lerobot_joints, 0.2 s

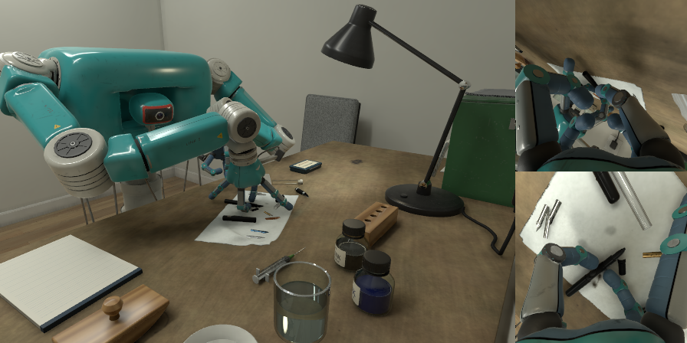R joints 68 17 -52 83 72 -92 137, 450 22 4, -11 26 -96, 37 -89 -28, 13, tips 0 -13 111, 95 0 110, 0 13 110, -97 0 108. L joints 38 32 -55 144 -162 90 -134, 348 50 37, 54 -46 -70, -55 44 -71, 6, tips 0 0 123, 20 0 91, 0 -19 91, -19 0 91. Torso joints 311. Camera 930 -500 315, -63 72 -31, 75 66 -1
{"right_j1.pos": 67.7, "right_j2.pos": 17.2, "right_j3.pos": -52.3, "right_j4.pos": 83.2, "right_j5.pos": 72.0, "right_j6.pos": -91.6, "right_j7.pos": 137.2, "right_grip.pos": 10, "right_thumb_x.pos": 0.0, "right_thumb_y.pos": -13.2, "right_thumb_z.pos": 110.6, "right_index_x.pos": 94.5, "right_index_y.pos": 0.0, "right_index_z.pos": 110.1, "right_middle_x.pos": 0.0, "right_middle_y.pos": 12.7, "right_middle_z.pos": 110.1, "right_ring_x.pos": -96.5, "right_ring_y.pos": 0.0, "right_ring_z.pos": 108.3, "left_j1.pos": 38.0, "left_j2.pos": 32.5, "left_j3.pos": -55.0, "left_j4.pos": 143.9, "left_j5.pos": -161.6, "left_j6.pos": 90.4, "left_j7.pos": -133.5, "left_grip.pos": 5, "left_thumb_x.pos": 0.0, "left_thumb_y.pos": -0.1, "left_thumb_z.pos": 123.2, "left_index_x.pos": 19.5, "left_index_y.pos": 0.0, "left_index_z.pos": 90.8, "left_middle_x.pos": 0.0, "left_middle_y.pos": -19.3, "left_middle_z.pos": 91.0, "left_ring_x.pos": -19.5, "left_ring_y.pos": 0.0, "left_ring_z.pos": 90.9, "t1.pos": 310.9}

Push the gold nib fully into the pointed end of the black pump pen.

{"right_j1.pos": 67.6, "right_j2.pos": 17.2, "right_j3.pos": -52.3, "right_j4.pos": 83.1, "right_j5.pos": 72.0, "right_j6.pos": -91.5, "right_j7.pos": 137.0, "right_grip.pos": 13, "right_thumb_x.pos": 0.0, "right_thumb_y.pos": -13.3, "right_thumb_z.pos": 110.7, "right_index_x.pos": 97.1, "right_index_y.pos": 0.0, "right_index_z.pos": 107.5, "right_middle_x.pos": 0.0, "right_middle_y.pos": 16.8, "right_middle_z.pos": 112.5, "right_ring_x.pos": -96.7, "right_ring_y.pos": 0.0, "right_ring_z.pos": 107.9, "left_j1.pos": 38.0, "left_j2.pos": 32.5, "left_j3.pos": -55.0, "left_j4.pos": 143.9, "left_j5.pos": -161.6, "left_j6.pos": 90.4, "left_j7.pos": -133.5, "left_grip.pos": 5, "left_thumb_x.pos": 0.0, "left_thumb_y.pos": 0.7, "left_thumb_z.pos": 123.6, "left_index_x.pos": 19.9, "left_index_y.pos": 0.0, "left_index_z.pos": 90.8, "left_middle_x.pos": 0.0, "left_middle_y.pos": -19.8, "left_middle_z.pos": 91.4, "left_ring_x.pos": -19.9, "left_ring_y.pos": 0.0, "left_ring_z.pos": 90.8, "t1.pos": 310.8}
